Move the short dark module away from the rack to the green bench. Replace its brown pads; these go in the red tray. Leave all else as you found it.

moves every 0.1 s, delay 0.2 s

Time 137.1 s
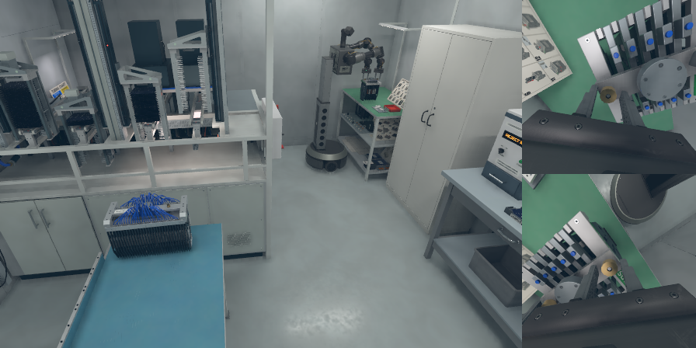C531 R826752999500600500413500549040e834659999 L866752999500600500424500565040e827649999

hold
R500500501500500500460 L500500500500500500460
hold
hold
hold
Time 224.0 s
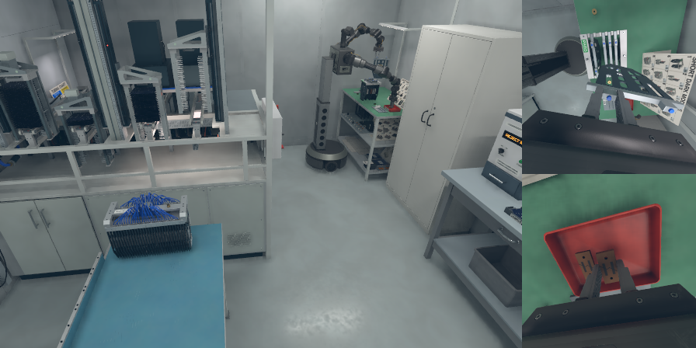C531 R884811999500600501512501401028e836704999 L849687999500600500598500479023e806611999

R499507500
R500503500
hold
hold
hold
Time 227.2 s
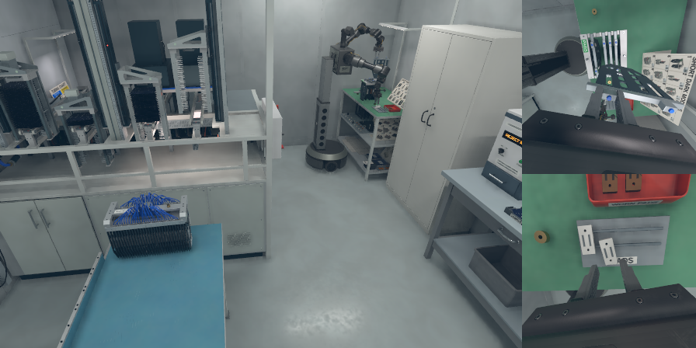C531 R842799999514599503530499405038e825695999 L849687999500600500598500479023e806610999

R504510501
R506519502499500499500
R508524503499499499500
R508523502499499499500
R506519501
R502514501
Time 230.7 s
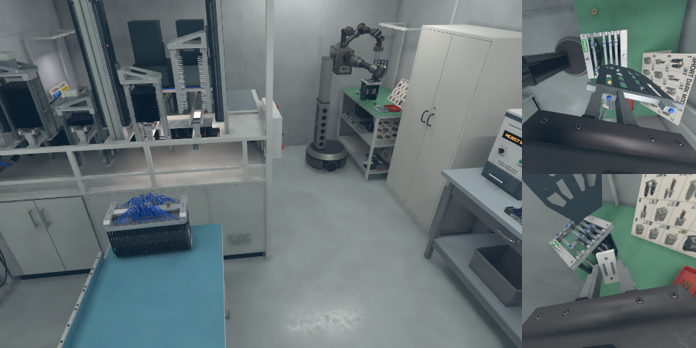C531 R844737999536545582588513454028e805690999 L849687999500600500598500479023e806610999

R502458554521487485500e527519529
R505470555518491489500
R507481553514494492500
R508490546510497495500
R507495538508499497500
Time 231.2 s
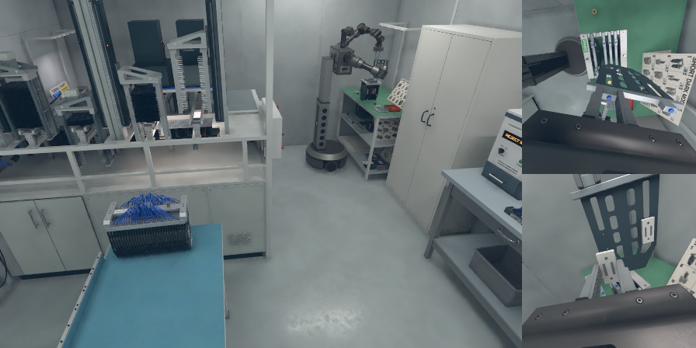C531 R845718999523508597597501477028e817700999 L850687999500600500598500479023e806611999

R505498527
R504500519
R503500512
R501500507
R500500504
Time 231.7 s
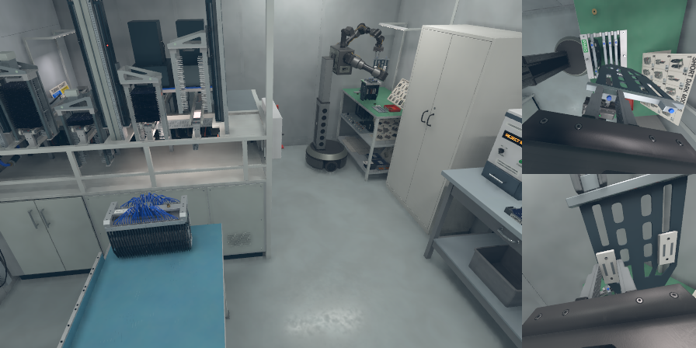C531 R848716999522500598598500478028e824706999 L849687999500600500598500479023e806611999

hold
R500500500
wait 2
R500500501
R501500503
R501500505501500500500
R502500506
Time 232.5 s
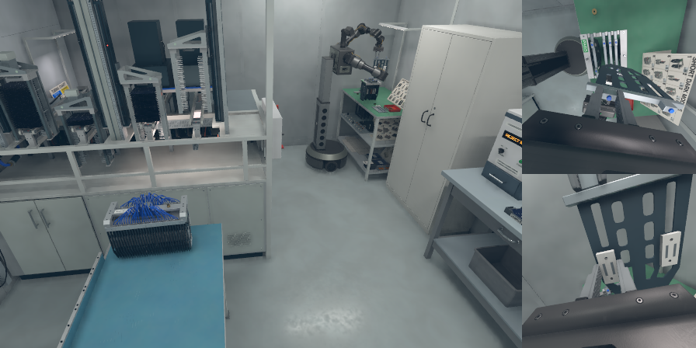C531 R848716999522500598598500478028e825706999 L849687999500600500598500479023e806611999

R501500506
R501499506e504498506
R501499505e504497505
R501500504
R500500503
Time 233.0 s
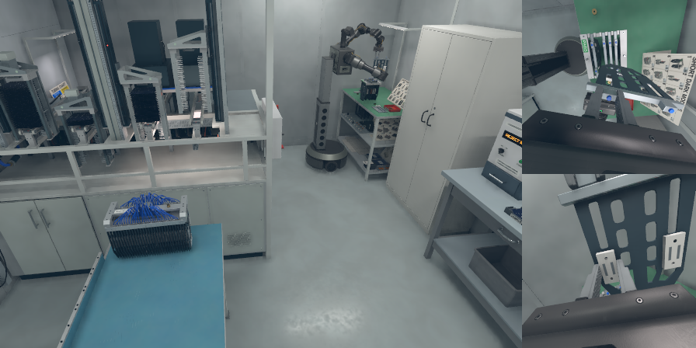C531 R849716999522499598598501478028e826707999 L849687999500600500598500479023e806611999

R500500502
hold
hold
hold
R500500500500500500534
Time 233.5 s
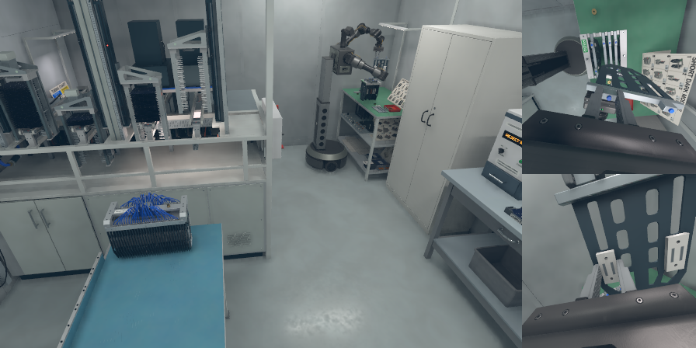C531 R849716999522499598598500478028e826707999 L850687999500600500598500479023e806611999

hold
hold
hold
hold
hold
L500499500500498500500e498498499
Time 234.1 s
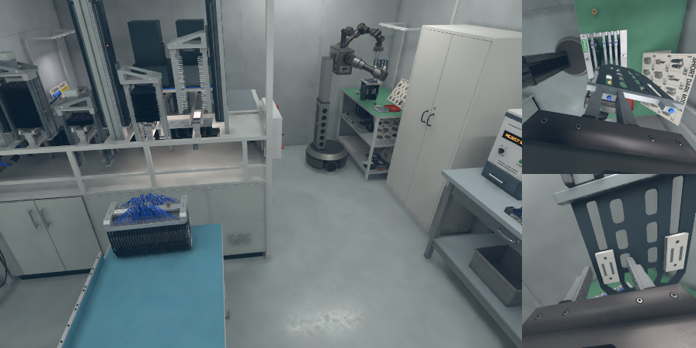C531 R850717999522499598598501478062e826707999 L849687999500600500598500479023e806611999

R499500499500500499500 L500499500500493500500e496495497
R499500498 L500499500500485499500
R499500497 L500499500500477499500e500500501
R499500498 L500499500499469500500e499499500
R499500499500499500500 L501499500499462500500
L501499501500458499500e501501501
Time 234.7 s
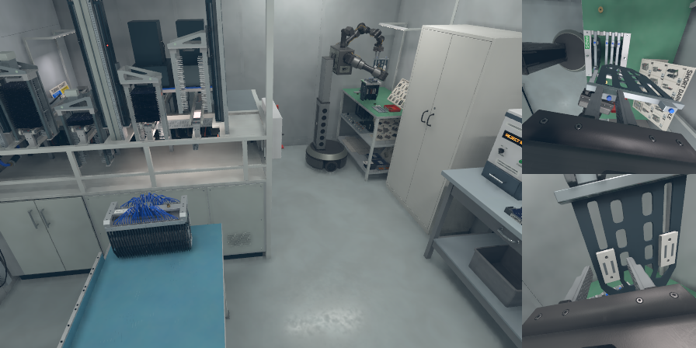C531 R849717999522499598598500478062e826707999 L850687999500600500600500505023e805610999

R500500500 L501499501500456499500e499499500
L500499501499456500500e500499501
L500499501499456500500e499498500
R499500501500500500474 L500499501500459499500
R500500504 L500499501500464499500
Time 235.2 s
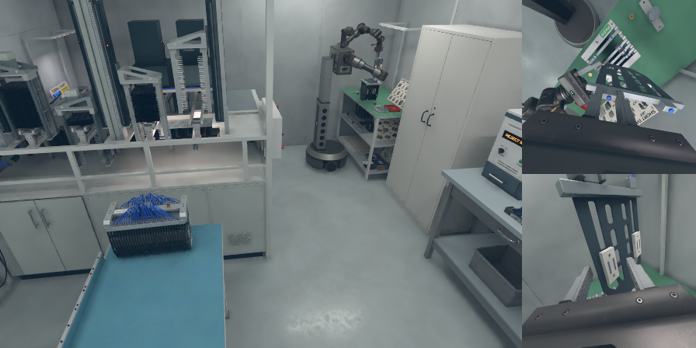C531 R849717999521499598598500479062e826707999 L850687999500600500569500572023e805610999

R501499507 L500499501500472500500
R502499509 L500499501500480500500e501501500
R502500508 L500499501500489500500
R501500506 Le497496498
R500500504500500500464 L499499500501499500500
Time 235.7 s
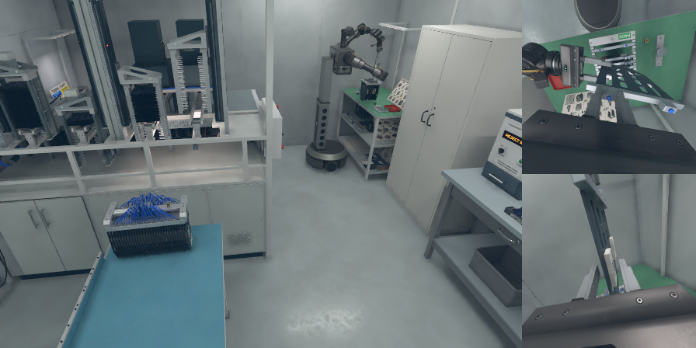C531 R850717999521499598598500479036e827707999 L850687999500600500524500597023e806611999

R500499503
R500500502
hold
hold
hold
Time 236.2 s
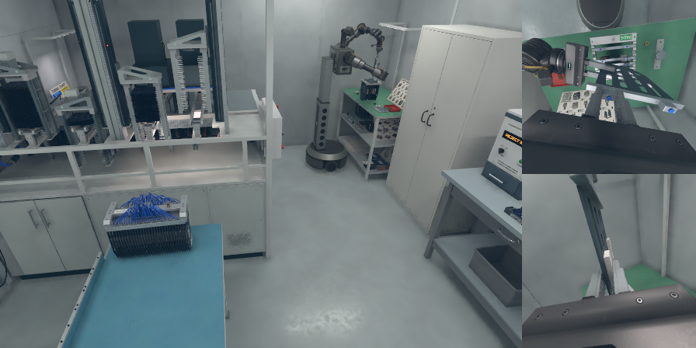C531 R850717999521499598598500479011e828708999 L850687999500600500521500598023e806611999

hold
hold
hold
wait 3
R499500500500500499531
L499499500500500499500
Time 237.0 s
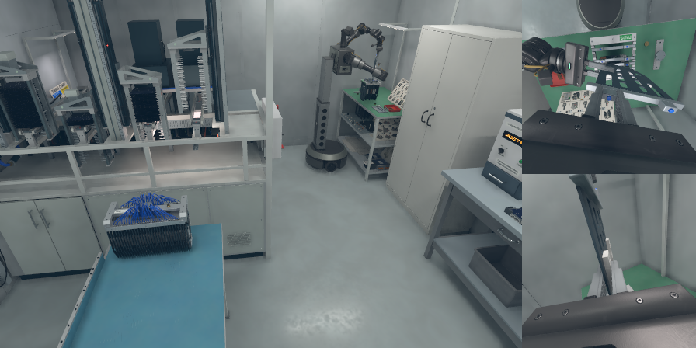C531 R850717999522499598598500478011e828708999 L850687999500600500521500598023e806611999

hold
L500498500
hold
hold
hold
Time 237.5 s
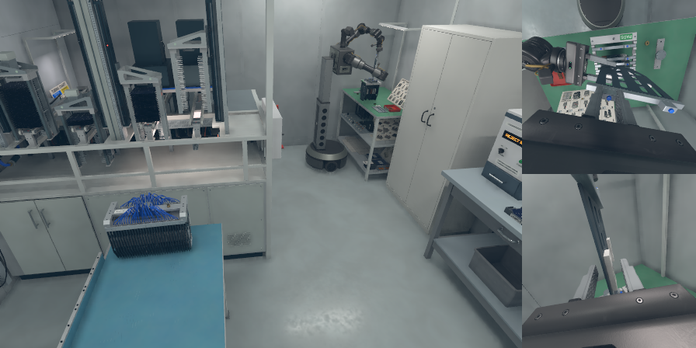C531 R850717999522499598598500478042e828708999 L850687999500600500521500598023e806610999

R499499496
R497499491
R495500481 L499499501501502500500
R493500472 L498499501501506500500
R492501463499500501500 L497499502500512500500
R490501458497500501500 L496499503500517500500
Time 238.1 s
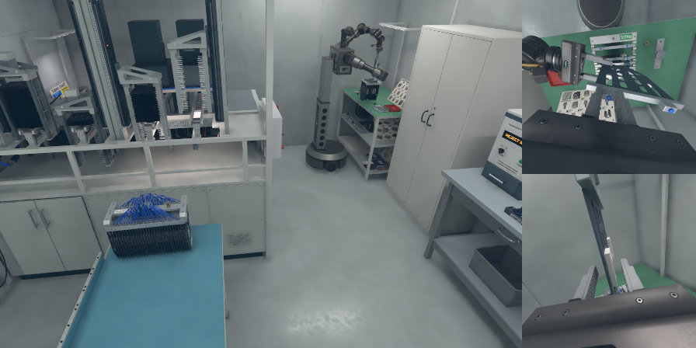C531 R849717999522499598598500478042e825707999 L850687999500600500523500597023e806610999

R488503452494500501500e478476457 L496499506501524500500
R487504449491499502500e474470455 L495499508501531500500
R487505446488499503500e469467454 L493499510501538500500
R487505446487500503500e465468456 L492499511500544501500
R488505451488500502500e466473464 L492499512501548501500
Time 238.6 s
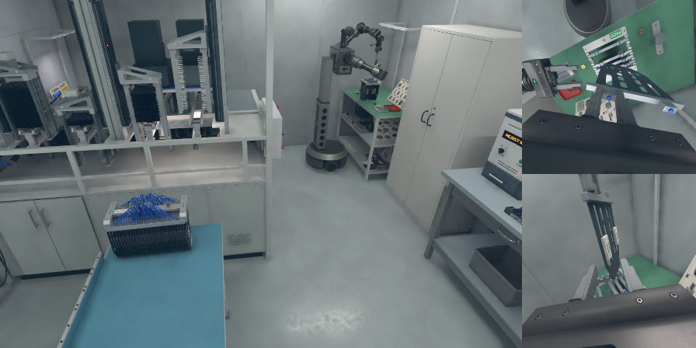C531 R844718999522509597598500478042e812696999 L849687999501600500561500579023e803607999

R490505459490500502500e471476473 L492498512501551500500
R492504469492499502500e477483481 L491499513501552499500
R495502479495500502500e483488486 L492499513501552500500
R497502487496500501500 L492499514501553500500
R498501493 L492499513500552500500
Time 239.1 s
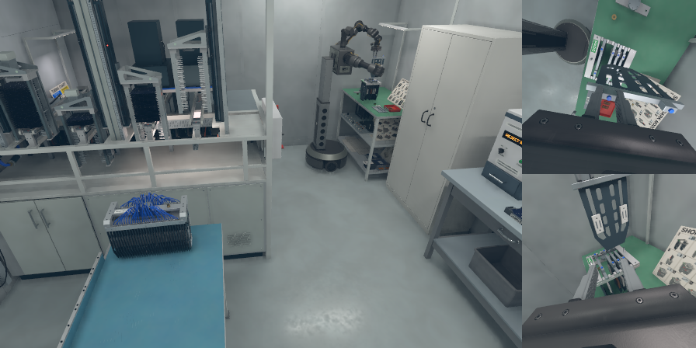C531 R838721999521527594598500478042e798685999 L844687999500600500600500504023e797602999

R499500496 L492499513500551500500e491495512
L493499512501549499500e495498513
L494499510500545499500e496499513
L494499509500540499500
L495499508500533500500
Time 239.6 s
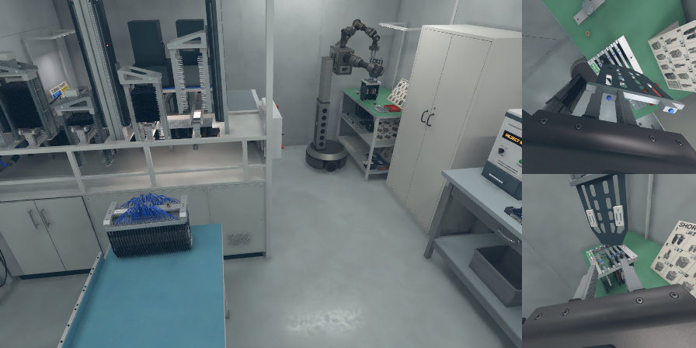C531 R838721999521529593598500478042e796684999 L841687999500600501564500423023e793600999

L496499506500527500500e499502509
L497499504500520499500
L498499503499514499500
L498499503499509500500
L498499502499505500500
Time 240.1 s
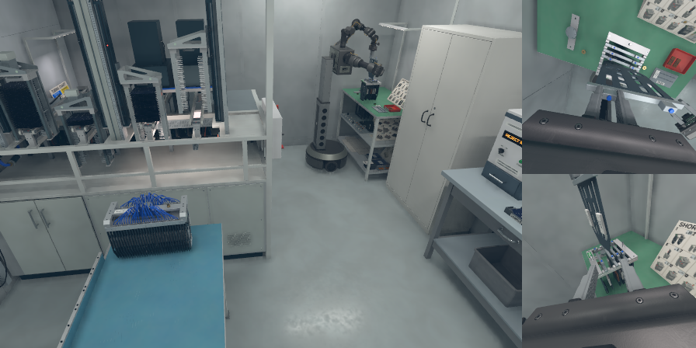C531 R838721999521529593598500478042e796684999 L839687999501600501519501402023e791600999

L499499501500502500500
hold
R500500500
L500499499499500500500
hold
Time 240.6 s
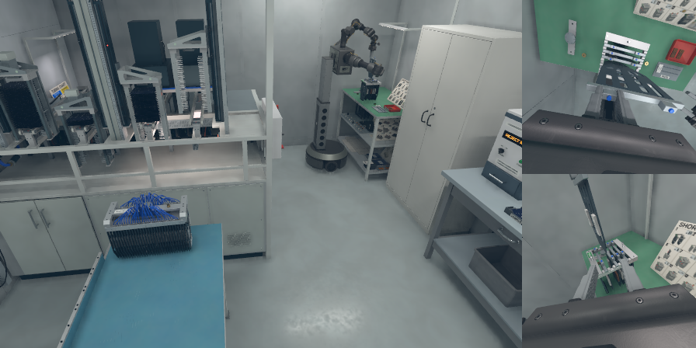C531 R838721999521529593598500478042e796684999 L838687999500600500512500401023e791600999

L500502500
L499506500
L499513500
L500522500
L500530500
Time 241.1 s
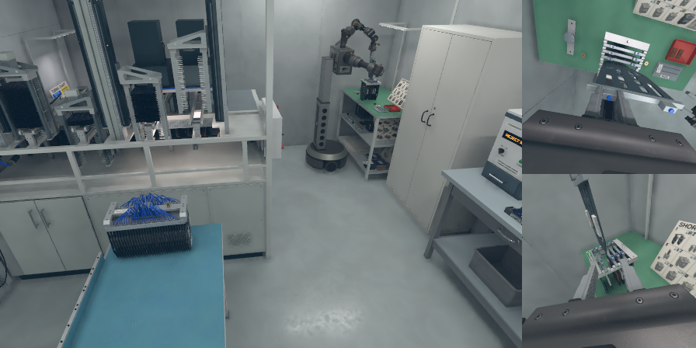C531 R838721999521529593598500478042e796684999 L838690999500600500512500401023e793601999

L500536500
L500542500
L500549500
L499556500e531537503
L499559500e532542502
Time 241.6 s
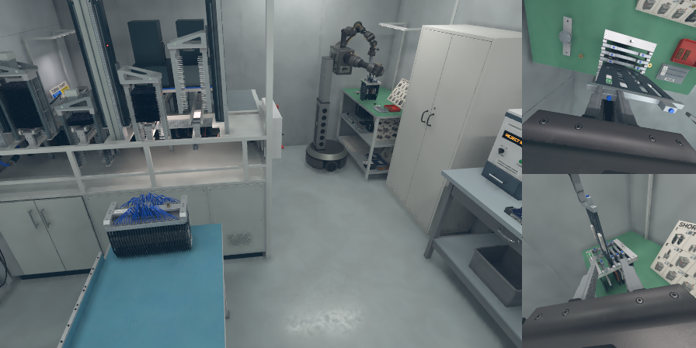C531 R838721999521529593598500478042e796684999 L838707999501600500512500401023e803612999

L499558500
L499557500e527545500
L499551500e523545502
L499543500e518540501
L500531500
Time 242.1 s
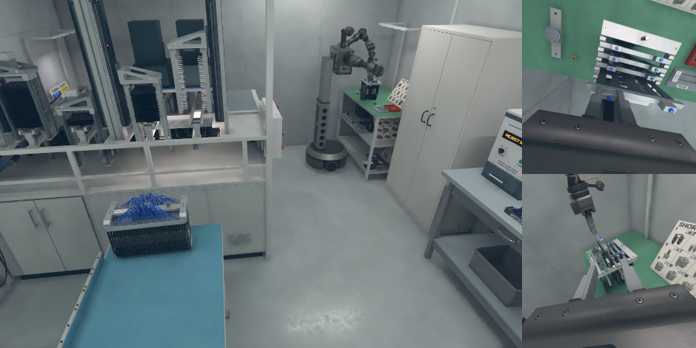C531 R838721999521529593598500478042e796684999 L838738999500600500512500401023e818634999

L500523500
L499517499
L499515499
L499513500
L500509500
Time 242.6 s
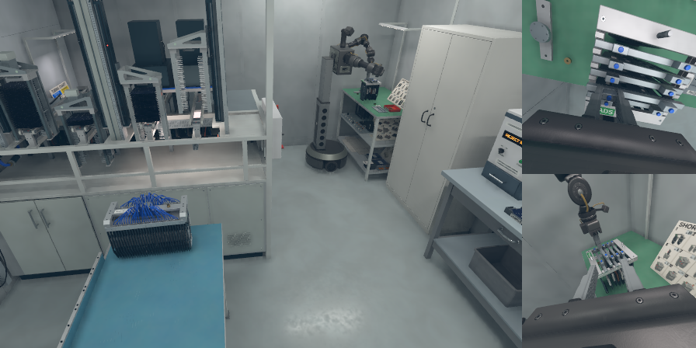C531 R838721999521529593598500478042e796684999 L838752999500600500512500401023e822645999

L500505500e502509502
hold
hold
hold
L500501500500500500515
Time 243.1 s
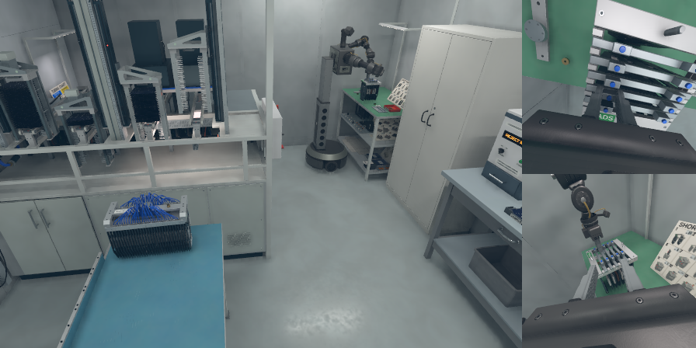C531 R838721999521529593598500478042e796684999 L838756999500600500511500401023e823648999

hold
hold
hold
hold
hold
L499498500
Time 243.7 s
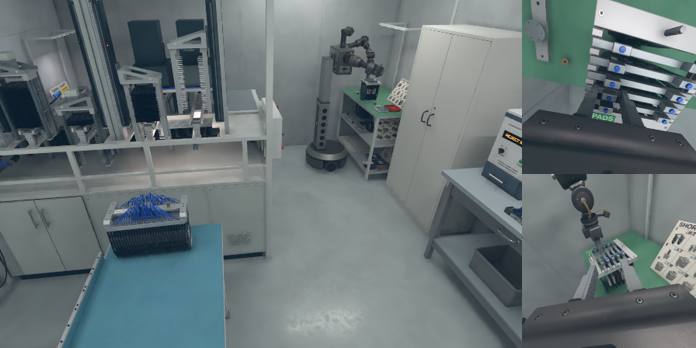C531 R838721999521529593598500478042e796684999 L838756999500600500512500401038e823648999

L499493500
L500484500500500500507
L501473499
L504470488
L511479469
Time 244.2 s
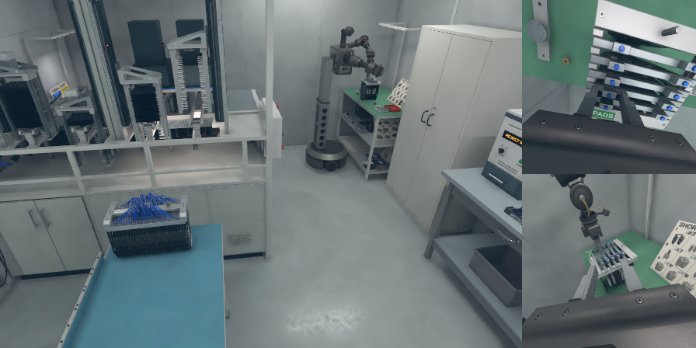C531 R838721999521529593598500478042e796684999 L838752999500600500511500401038e822644999

L516491454
L517498451
L515500458e506503460
L511500470
L506499482
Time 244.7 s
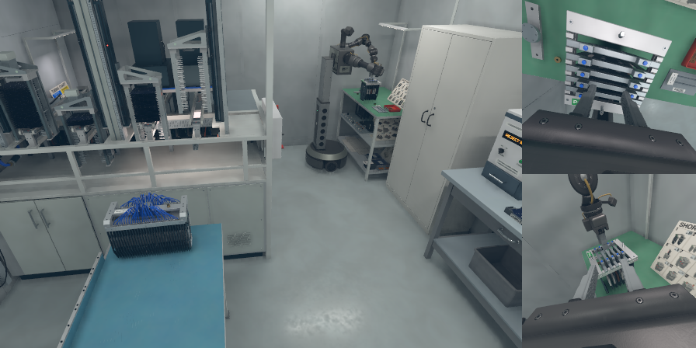C531 R838721999521529593598500478042e796684999 L845744999500600500511500401045e824642999

L503500490
L501500495
L501500498
hold
hold
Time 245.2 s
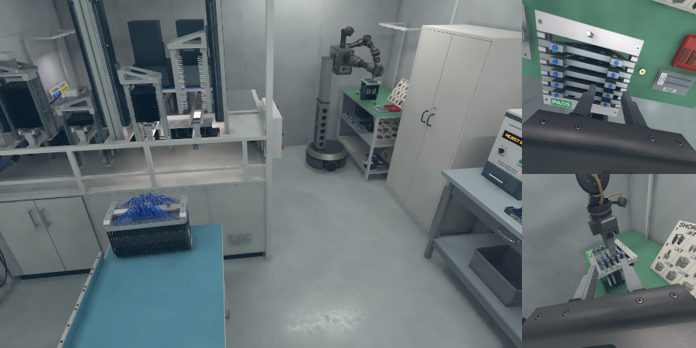C531 R838721999521529593598500478042e796684999 L847744999500600500511500401045e825643999

hold
hold
hold
hold
L500504500
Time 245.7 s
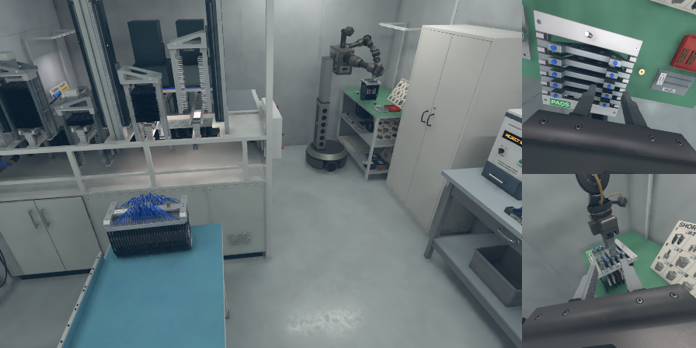C531 R838721999521529593598500478042e796684999 L847744999500600500511500401045e825643999

L500509499
L499516499
L499521500
L499521500
L499517500
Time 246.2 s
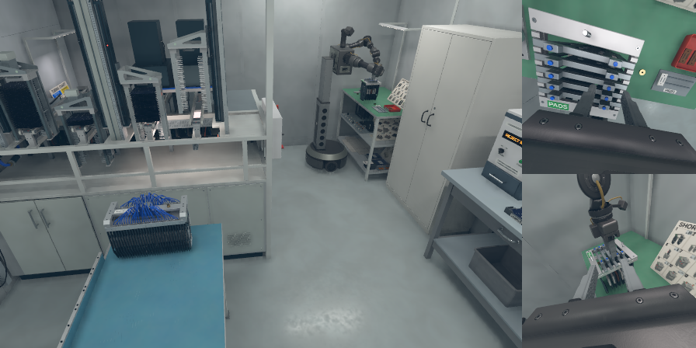C531 R838721999521529593598500478042e796684999 L847749999500600500511500401045e826647999

L499511500
L499506500
L500503499
hold
L500500500
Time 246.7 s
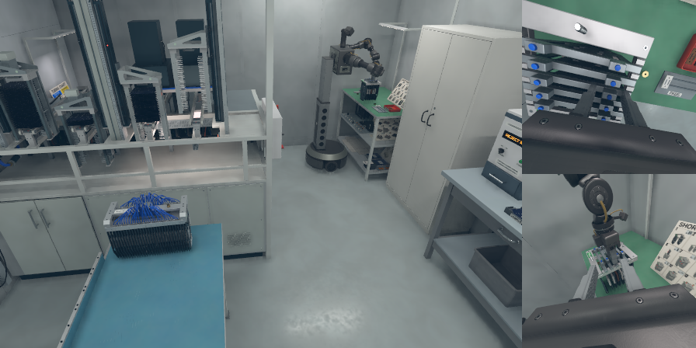C531 R838721999521529593598500478042e796684999 L847756999500600500511500401045e827651999

L500500501500500500460
L500500501500500500460
L500499500500500500460
hold
hold
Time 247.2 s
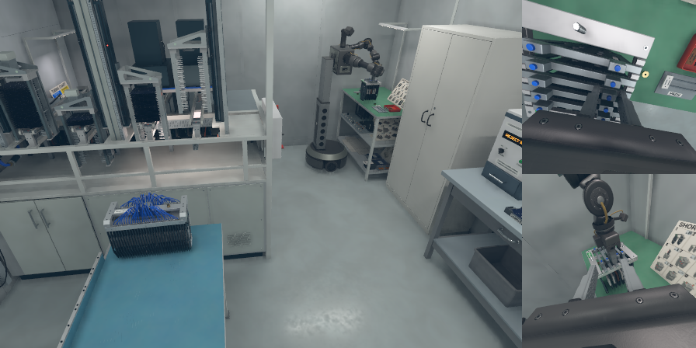C531 R838721999521529593598500478042e796684999 L847756999500600500511500401023e827652999

hold
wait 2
L499495500
L499489501
L500481501
L500474500
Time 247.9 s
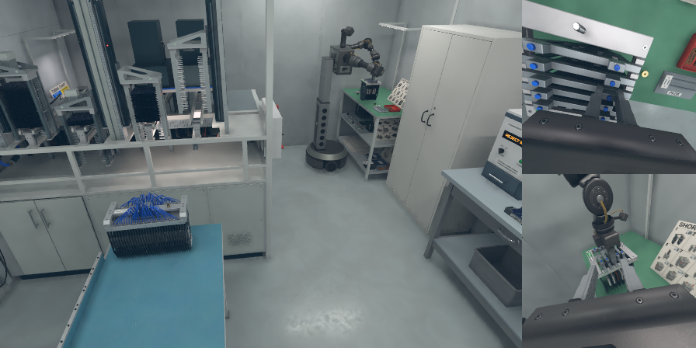C531 R838721999521529593598500478042e796684999 L847754999500600500511500401023e827650999

L499464500e491471501
L499456500
L500447500
L500442501
L499440501
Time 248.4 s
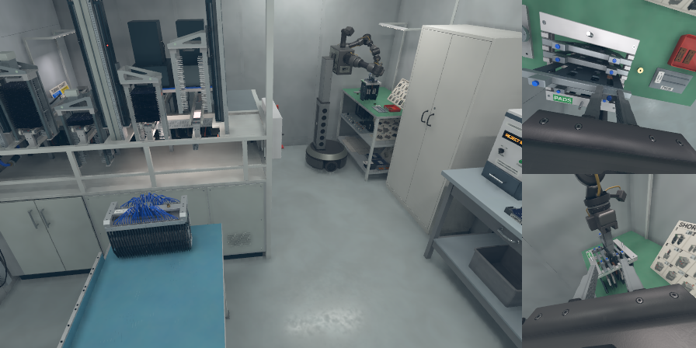C531 R838721999521529593598500478042e796684999 L847735999500600500512500401023e822636999

L499439500
L500439500e477462498
L501439500e475463495
L500441499e475467493
R499500501500500500494 L499444500501497500500e476471492
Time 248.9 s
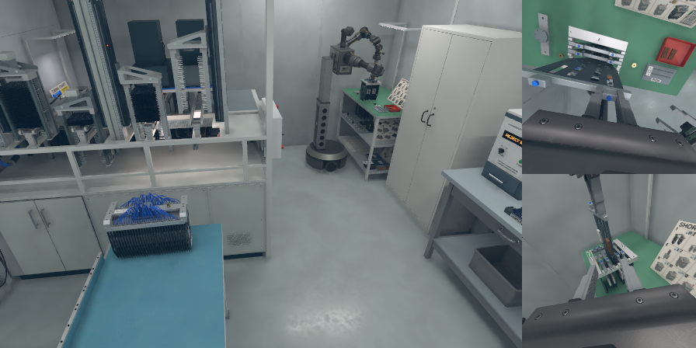C531 R838721999521529593598500478042e796684999 L847704999500600500512500401023e811617999

R500499504 L500462503501486500500e485483496
R502499510502500500500 L501483505500474500500e496496502
R505498520504500499500 L503496507500467500500e499500505
R507497530506500499500 L504499509500465500500e498498504
R508495537508500498500 L503500509501466500500e500500504
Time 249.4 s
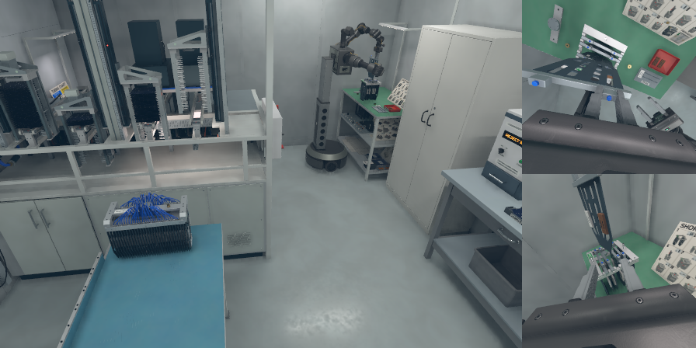C531 R838721999521526594598500478042e799686999 L847687999500600500542500409023e805610999

R508495541509500498500 L501500507501466500500e500500503
R508494542510500498500 L500499506501467500500e499499503
R508494541510500498500 L501499506501468500500e500500503
R508494539509501498500 L501499506501472500500e500500503
R508495535508501498500 L501500505501477500500e497497501
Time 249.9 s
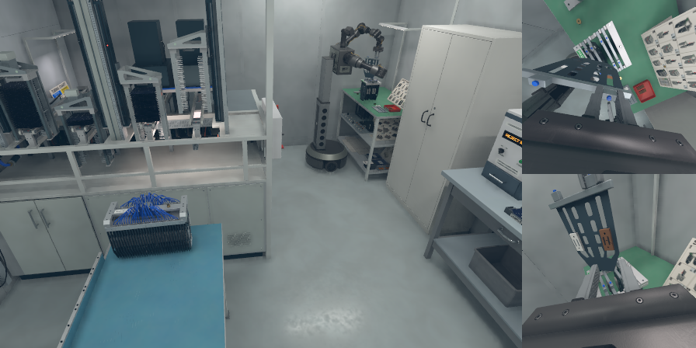C531 R843718999521511597598500479036e814696999 L848687999500600500586500450023e805610999

R506497528506500498500 L500499504501483500500e496497500
R503497520504500499500 L499499502500488500500e498499501
R501497511503500499500 L499498500500492500500
R500499506 L499499500500495501500
R500500502
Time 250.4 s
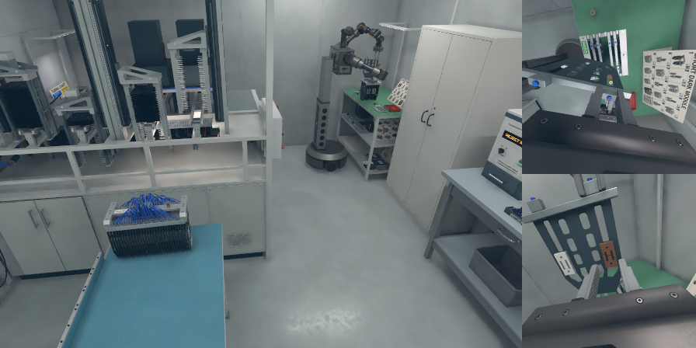C531 R846716999521501598598500479036e821703999 L849687999501600500597499477023e805609999

R500500501
L500499500
hold
hold
hold
hold
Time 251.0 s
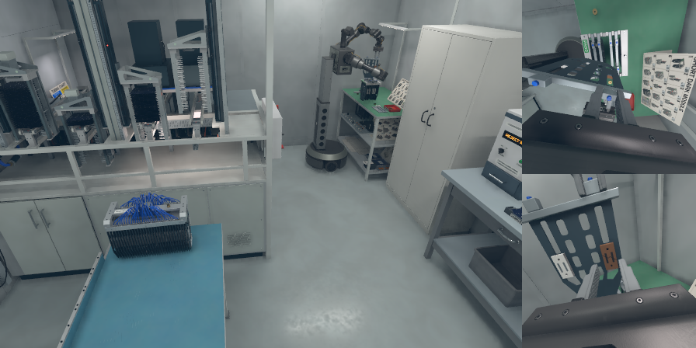C531 R846716999521500598598500479036e821704999 L849687999500600500598500479023e805610999

R501500505
R503500510
R504500518
R505500522500501500500
R505500522
R504500517
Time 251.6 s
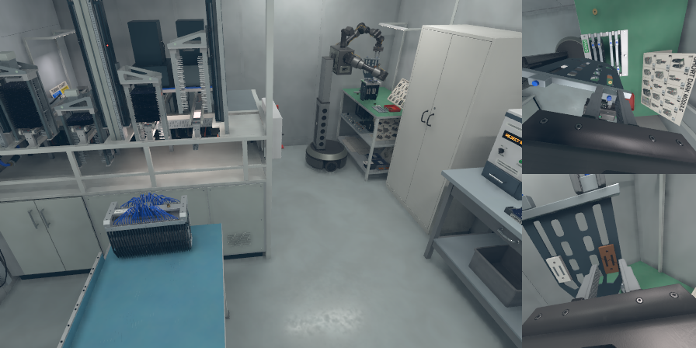C531 R848716999522500598598500478036e824705999 L849687999500600500598500479023e805610999

R503500512
R501500507
hold
hold
R500500500500500500464
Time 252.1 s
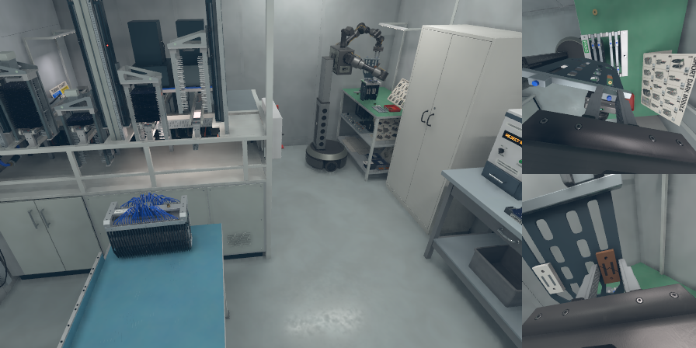C531 R849717999522500598598500478036e827707999 L849687999500600501598500479023e805609999

hold
R500500501
hold
hold
hold
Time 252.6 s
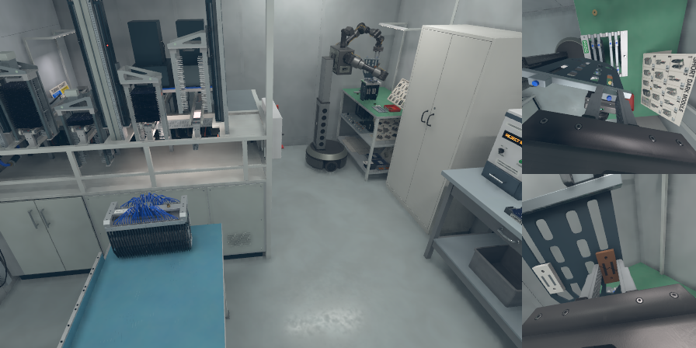C531 R849717999522500598598500478028e827707999 L849687999500600501598500479023e805609999

R499499500500497500500
R499500499500495501500
R499500499500492501500
R499500498500490500500
R499500497500491500500
R499499494500494500500
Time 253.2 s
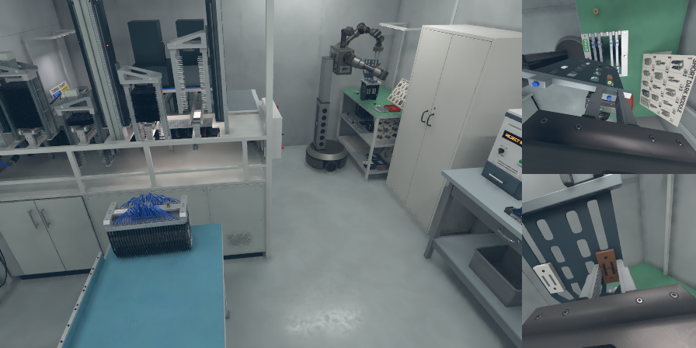C531 R849717999512500599599500488028e827705999 L849687999500600500598500479023e805610999

R497499487499498500500
R494500479498501500500
R492501468496504501500
R492503458494506502500e480484462
R494508448491509504500e474479456
